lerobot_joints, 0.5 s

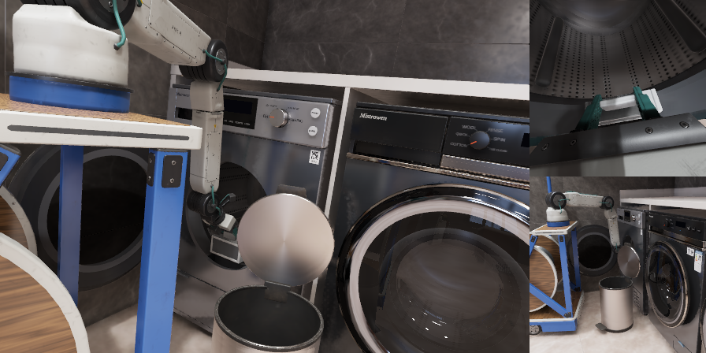R joints -31 89 84 17 -44 -3, 843 284 417, 74 21 -64, 28 -96 0, 54. Camera 84 -670 859, 67 72 -17, 74 -66 13
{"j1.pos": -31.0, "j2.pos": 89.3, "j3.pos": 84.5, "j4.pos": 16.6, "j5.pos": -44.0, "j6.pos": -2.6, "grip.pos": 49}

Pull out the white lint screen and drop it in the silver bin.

{"j1.pos": -32.0, "j2.pos": 88.7, "j3.pos": 89.4, "j4.pos": 16.4, "j5.pos": -48.2, "j6.pos": -1.0, "grip.pos": 40}
